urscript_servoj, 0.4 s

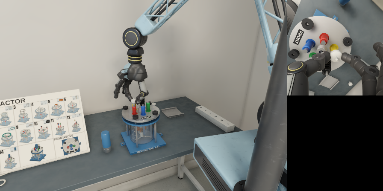R joints -9 19 40 116 -18 46 19, 484 390 219, 7 6 -100, 76 64 10, 21, tips 0 -21 174, 30 94 176, 0 23 177, -30 100 175. Torso joints 451. Base. Camera -278 473 535, 92 -15 -37, -18 -98 -4
servoj([-0.1528, 0.3260, 0.6981, 2.0188, -0.3089, 0.7958, 0.3248])
rq_move(220)
set_thumb([0.000, -0.021, 0.174])
set_index([0.030, 0.094, 0.176])
set_middle([0.000, 0.023, 0.177])
set_ring([-0.030, 0.100, 0.175])
set_torso([0.451])
set_base([0.000, 0.000, 0.0000])

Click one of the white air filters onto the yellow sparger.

servoj([-0.1500, 0.3205, 0.7010, 2.0167, -0.3021, 0.8000, 0.3192])
rq_move(245)
set_thumb([0.000, 0.012, 0.156])
set_middle([0.000, -0.029, 0.145])
set_ring([-0.030, 0.099, 0.175])
set_base([0.000, 0.000, 0.0002])
